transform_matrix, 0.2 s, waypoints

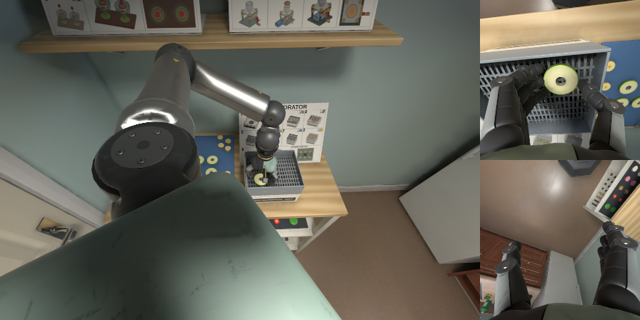R 490 -272 459, 0 0 -100, 0 100 0, 126, tips 0 -75 145, 23 74 147, 0 74 147, -23 74 147. L 387 364 136, 0 0 -100, -77 64 0, 54, tips 0 38 145, 23 -34 146, 0 -33 147, -23 -26 146. Base. Head 58 52. Camera 96 64 782, 33 52 -79, 85 -53 0
right matrix: -1.000 0.000 -0.001 0.490 0.000 1.000 0.000 -0.272 0.001 0.000 -1.000 0.459; gripper: 0.126; thumb: 0.000 -0.075 0.145; index: 0.023 0.074 0.147; middle: 0.000 0.074 0.147; ring: -0.023 0.074 0.147
left matrix: -0.638 -0.770 0.002 0.387 -0.770 0.638 0.002 0.364 -0.003 0.000 -1.000 0.136; gripper: 0.054; thumb: 0.000 0.038 0.145; index: 0.023 -0.034 0.146; middle: 0.000 -0.033 0.147; ring: -0.023 -0.026 0.146
base: 0.000 0.000 0.000
head: 1.008 0.910

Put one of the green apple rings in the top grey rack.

right matrix: -1.000 0.000 -0.002 0.489 0.000 1.000 -0.001 -0.272 0.002 -0.001 -1.000 0.459
left matrix: -0.639 -0.769 0.005 0.387 -0.769 0.639 0.000 0.364 -0.004 -0.004 -1.000 0.134; gripper: 0.038; thumb: 0.000 0.036 0.145; middle: 0.000 -0.030 0.147; ring: -0.023 -0.027 0.146
